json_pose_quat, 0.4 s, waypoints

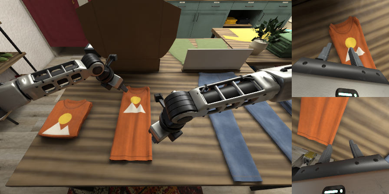R 306 -59 912, 11 9 -99, 58 -82 -1, 55. L 554 126 920, 39 -27 -88, -58 -81 -1, 55. Base. Head 0 49. Camera 118 0 1340, 66 0 -75, 0 -100 0
{"right": {"position": [0.306, -0.059, 0.912], "rotation": [0.027, -0.950, -0.302, -0.069], "gripper": 0.055}, "left": {"position": [0.554, 0.126, 0.920], "rotation": [0.069, 0.924, -0.296, 0.232], "gripper": 0.055}, "base": [0.000, 0.000, 0.000], "head": [-0.001, 0.848]}

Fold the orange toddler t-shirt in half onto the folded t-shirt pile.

{"right": {"position": [0.364, -0.059, 0.912], "rotation": [0.073, -0.854, -0.506, -0.100]}, "left": {"position": [0.507, 0.152, 0.920], "rotation": [0.103, 0.839, -0.502, 0.184]}, "head": [0.001, 0.848]}
